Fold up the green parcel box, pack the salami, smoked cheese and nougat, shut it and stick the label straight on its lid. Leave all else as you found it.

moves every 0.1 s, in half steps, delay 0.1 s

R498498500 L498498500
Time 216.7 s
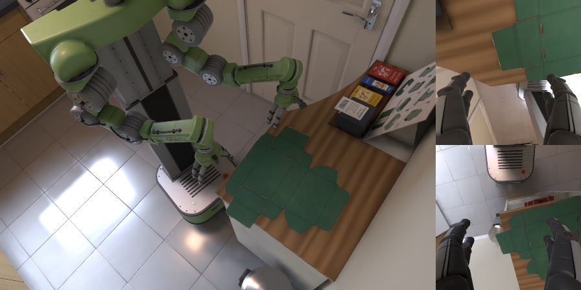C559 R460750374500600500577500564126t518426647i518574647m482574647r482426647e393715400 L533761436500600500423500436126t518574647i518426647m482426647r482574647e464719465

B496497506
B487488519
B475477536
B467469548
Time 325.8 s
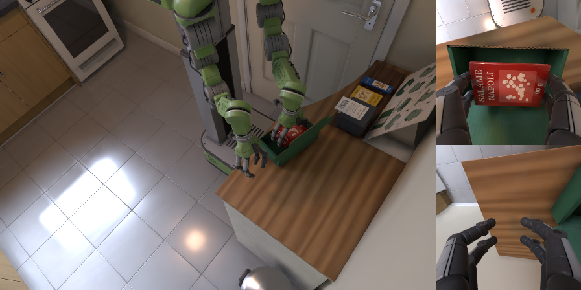C559 R497758374514593466568516571042t518471646i518529647m482529647r482471647e465743455 L535768418501600501581499559125t519572647i518431647m482430647r482571646e528723492

Re500502498 L500518504e502496508
L500550506498500502500
L500574508
L500574506
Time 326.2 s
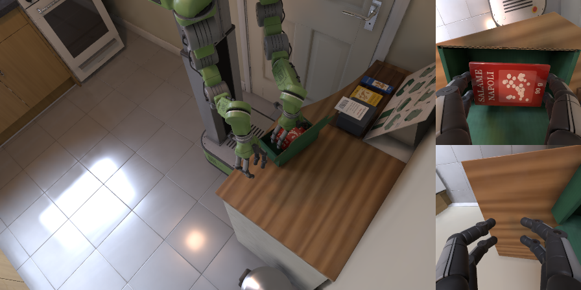C559 R497758374514593466569516571042t518471646i518529647m482529647r482471647e465744455 L535776419499600500581500559125t519572647i518431647m482430647r482571646e528723494

L500558504498500500500
L498538502
L498522502
hold
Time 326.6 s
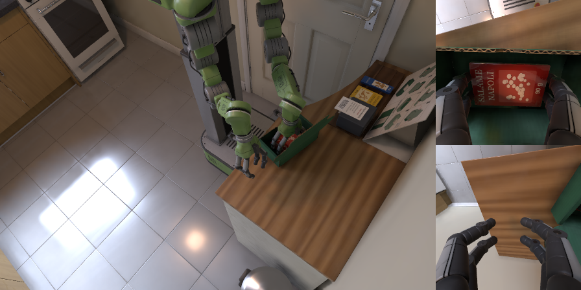C559 R497758374514593466568516571042t518471646i518529647m482529647r482471647e465744455 L535787419499600500581501559125t519572647i518431647m482430647r482571646e528729496

hold
hold
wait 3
L502498506
hold
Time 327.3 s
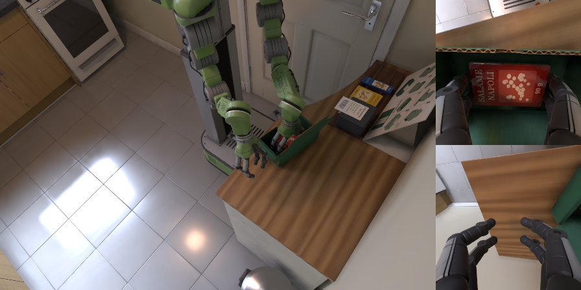C559 R497758374514593466568516571042t518471646i518529647m482529647r482471647e465744455 L535787419500600500581501559125t519572647i518431647m482430647r482571646e528730496

Lt500489503m500521504r500477505
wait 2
Lt500494502i500510503m500510503r500489504
Lt500499500i500499500m500499500r500499500
Lt500501500r500501500
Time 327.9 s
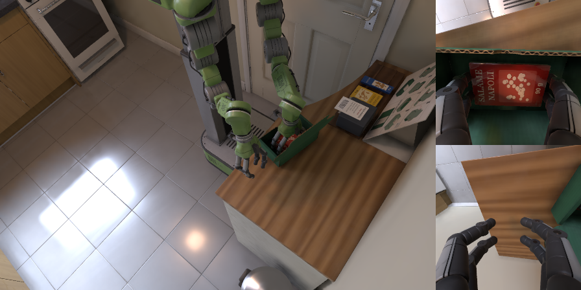C559 R497758374514593466568516571042t518471646i518529647m482529647r482471647e465744455 L535787419500600500581501559126t519573647i518431647m482430647r482572646e528730496

Lt500502500i500499500m500499500r500501500
Lt500502499i500499500m500499500r500502500
Lt500503499i500498500m500498500r500502500
Lt500508495i500491496m500492496r500507496
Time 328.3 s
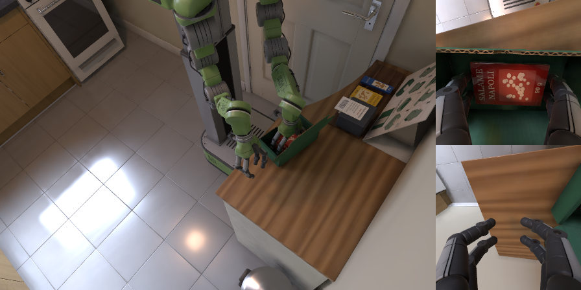C559 R497758374514593466568516571042t518471646i518529647m482529647r482471647e465744455 L535787419499600500581501559126t519575646i518428647m482428647r482574646e528730496

L500500502t500506496m500492496
Lt500504498r500505497
hold
hold
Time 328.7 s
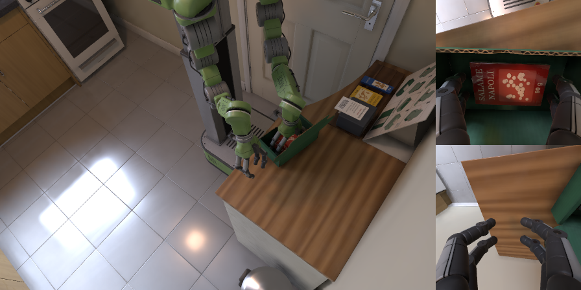C559 R497758374514593466568516571042t518471646i518529647m482529647r482471647e465744455 L535787419499600500581501559126t519581643i518420643m482420643r482580643e528730496

hold
hold
hold
L500480504
L500448504
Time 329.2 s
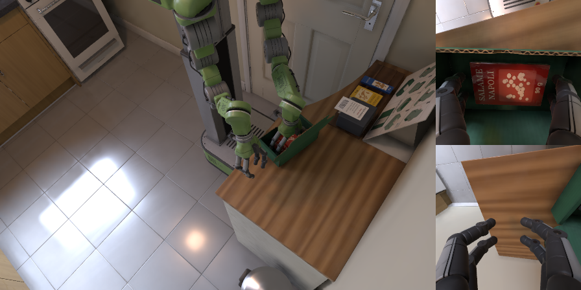C559 R497758374514593466568516571042t518471646i518529647m482529647r482471647e465744455 L535787419499600500581501559126t519581643i518420643m482420643r482581642e528730496

L504416508500498500500
L514394518500492498500
L537404541496482498500
L569434567492468498500
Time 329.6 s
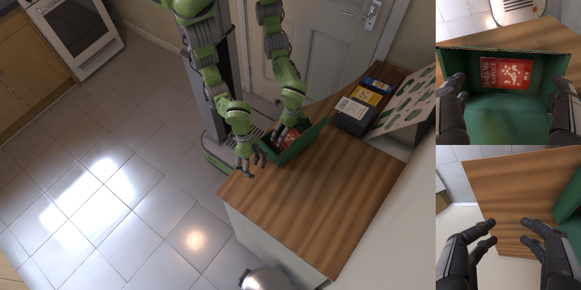C559 R497758374514593466568516571042t518471646i518529647m482529647r482471647e465744455 L537769421500600498578501562126t519581643i518420643m482420643r482581642e528725497

L590464586492458498500
L598478590490454498500
L600482590490454498500
L598482590490454496500
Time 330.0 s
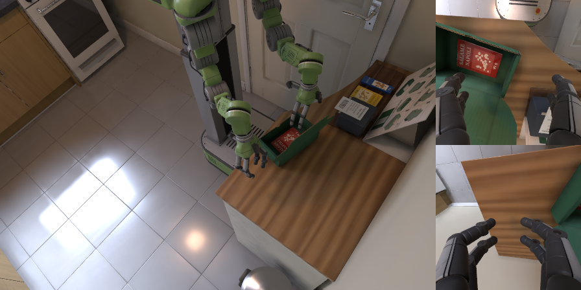C559 R497758374514593466568516571042t518471646i518529647m482529647r482471647e465744455 L556761438503599490557506582126t519581643i518420643m482420643r482581642e532727511

L598482588492452496500
L600484588492452498500
L600490580494448500500
L599498564498444502500
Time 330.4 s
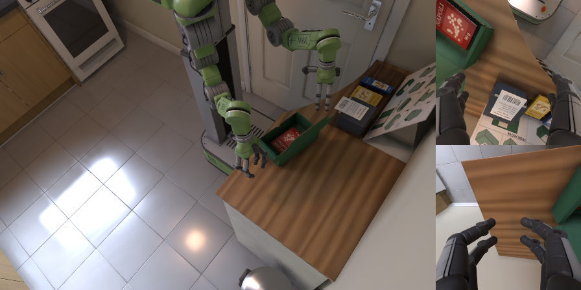C559 R497758374514593466568516571042t518471646i518529647m482529647r482471647e465744455 L578758456509598484526513596126t519581643i518420643m482420643r482581642e535731523

L595502546502442504500
L589508530504440506500
L584512522506440508500
L582512518506440510500
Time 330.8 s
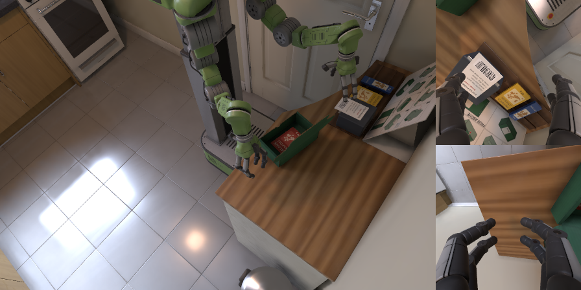C559 R497758374514593466568516571042t518471646i518529647m482529647r482471647e465744454 L597759465510599490483512598126t519581643i518420643m482420643r482581642e542731523

L580510516504442510500
L582512518506442510500
L582512518506442510500
L580512516504442510500
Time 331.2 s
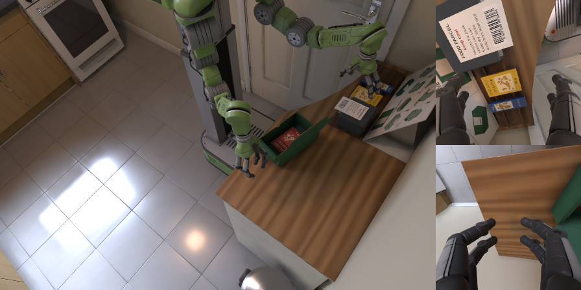C559 R497758374514593466568516571042t518471646i518529647m482529647r482471647e465744455 L614762468504600497443504582126t519581643i518420643m482420643r482581642e555728517

L562508513504454506500
L530502509502476502500
hold
L496498502
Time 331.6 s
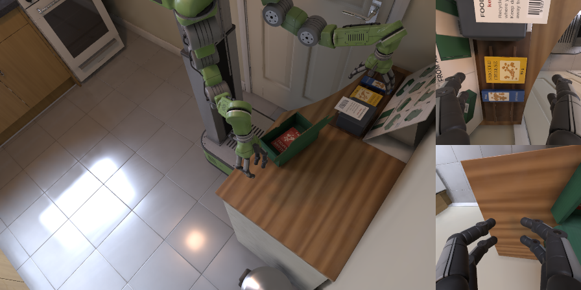C559 R497758374514593466568516571042t518471646i518529647m482529647r482471647e465744455 L625764470499600500423499564126t519581643i518420643m482420643r482581642e566725513

hold
L502520498t500493503i500504502m500503502r500496502
L512556496500498498500
L514580496i500504502m500504502
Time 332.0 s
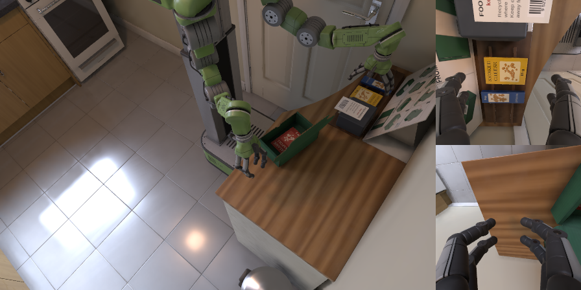C559 R497758374514593466568516571042t518471646i518529647m482529647r482471647e465744455 L625767470500600500423500564126t519578644i518421643m482420643r482579643e566726513

L506582498i500503502m500504502r500497502
L500566500498500498500i500503502m500504502
L498544502m500503502r500498502
L498524502i500503501m500502501r500497501
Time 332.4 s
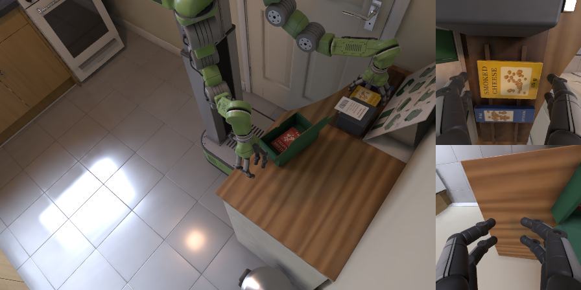C559 R497758374514593466568516571042t518471646i518529647m482529647r482471647e465744455 L627783469500600500423500563126t519574646i518424646m482425646r482576645e565733514

L498508502t500491503i500514505m500513505r500486505
Lt499500500i500501500m500500501r500499500
Lm500498500r500502500
Li500494498r500506498
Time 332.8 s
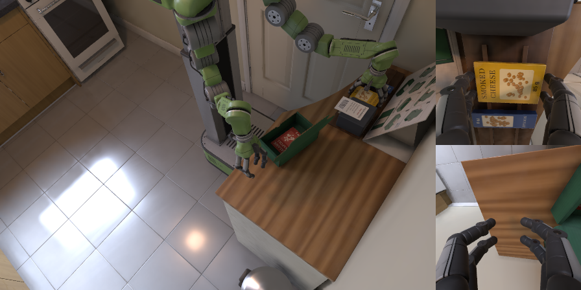C559 R497758374514593466568516571042t518471646i518529647m482529647r482471647e465744455 L627785469501600500423501564123t519571648i518431648m482430649r482569648e565734514

hold
Lm500499499
hold
L498498502
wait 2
Lt500496500i500503500m500503500r500497500
Lt500494500i500505500m500505500r500494500
Lt500494500i500505500m500505500
Lt500495500i500504500m500505500r500495500
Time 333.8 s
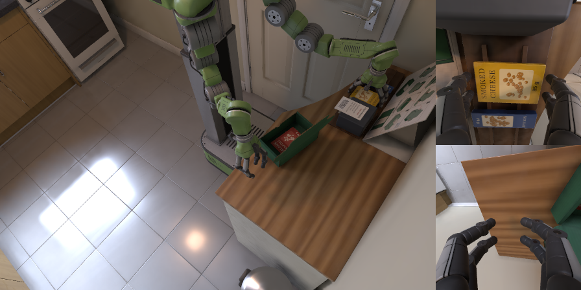C559 R497758374514593466568516571042t518471646i518529647m482529647r482471647e465744455 L627784469501600500423501564123t518570646i518430647m482430647r482570647e565734514

Lt500496500i500504500m500505500r500495500
Li500504500m500505500r500495500
Lt500498500i500504500m500504500r500495500
Lt500497500i500504500m500499500r500499500
Li500499500m500499500
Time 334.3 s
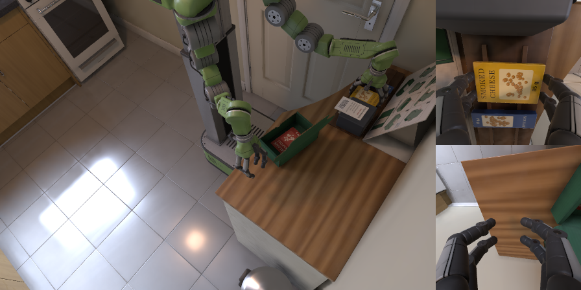C559 R497758374514593466568516571042t518471646i518529647m482529647r482471647e465744455 L627785469501600500423501564113t518565646i518436647m482435647r482564646e565734514

Lt500497501i500506501m500507501r500493501
Lt500493502i500514502m500516502r500485502
Lt500489503i500522503m500522503r500479503
L498496500m500520503
L498488502t500489502
L496472504500500502500t500488502i500518502m500518502r500479502
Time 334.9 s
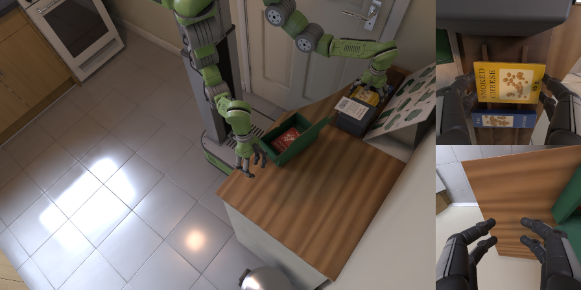C559 R497758374514593466568516571042t518471646i518529647m482529647r482471647e465744455 L627784469501600500423501564110t518564647i518438647m482437647r482563647e565734514

L486434510500502500500
L470404511500510498500
L448410505498530494500
L430436495496548492500
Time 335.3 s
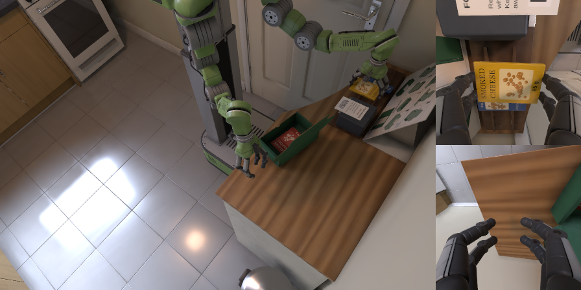C559 R497758374514593466568516571042t518471646i518529647m482529647r482471647e465744455 L623770471502600499426502568110t518564647i518438647m482437647r482563647e563732515

L422460488498556492500
L424474485498558492500
L426482483496558492500
L426482485496560490500
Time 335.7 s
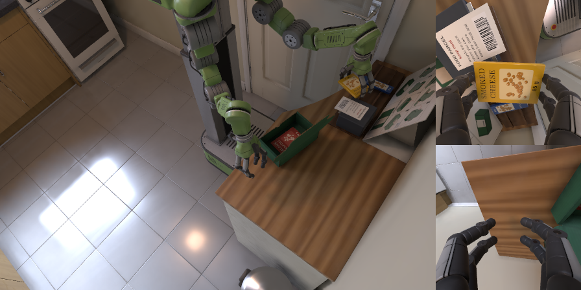C559 R497758374514593466568516571042t518471646i518529647m482529647r482471647e465744455 L607762468508600494460508591110t518564647i518438647m482437647r482563647e552731518

L426482485496560490500
L424484485498558492500
L422486478498558492500
L419488468500558492500
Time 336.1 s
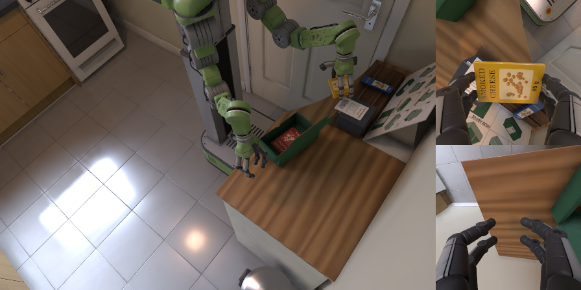C559 R497758374514593466568516571042t518471646i518529647m482529647r482471647e465744455 L592758464512599488502512599110t518564647i518438647m482437647r482563647e541733523

L413496454502558494500
L407502442504556496500
L403506432508554498500
L403508426510550500500
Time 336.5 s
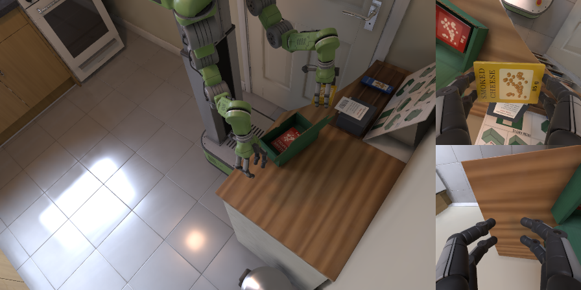C559 R497758374514593466568516571042t518471646i518529647m482529647r482471647e465744455 L573758453511598485543509590110t518564647i518438647m482437647r482563647e535733523

L403510424510548500500
L403510422508548500500
L405514422508542502500
L410520420510534504500
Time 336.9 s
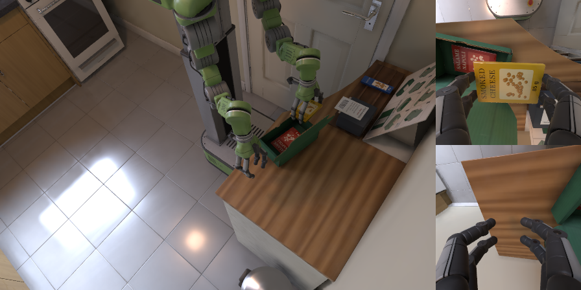C559 R497758374514593466568516571042t518471646i518529647m482529647r482471647e465744455 L552761436507599490572502569110t518564647i518438647m482437647r482563647e531730513

L418530416514522508500
L428534419514510510500
L457520447508502508500
L484504484
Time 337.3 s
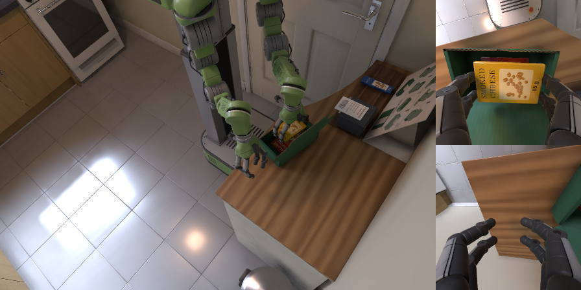C559 R497758374514593466569516571042t518471646i518529647m482529647r482471647e465744455 L535767420501600501581498558110t518564647i518438647m482437647r482563647e528725495

L500498504
hold
L502502502
L502528498498500500500
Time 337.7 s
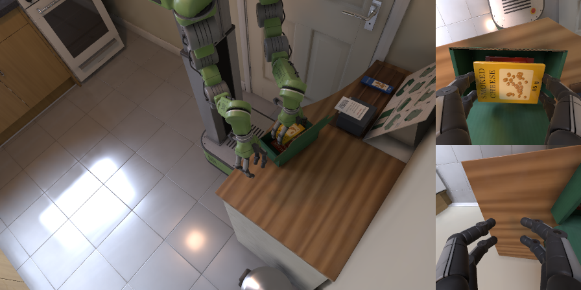C559 R497758374514593465568516571042t518471646i518529647m482529647r482471647e465744455 L535768419500600500581500559110t518564647i518438647m482437647r482563647e528725493

L502554496496498500500
L502566498
L502564502
L502548504
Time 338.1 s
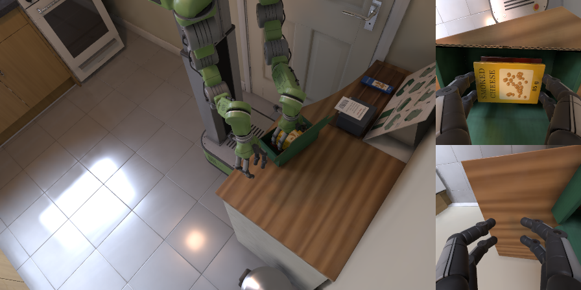C559 R497758374514593466569516571042t518471646i518529647m482529647r482471647e465744455 L535779418500600499580500559110t518564647i518438647m482437647r482563647e528730494

L500530504
L500512502
hold
Lt500489501
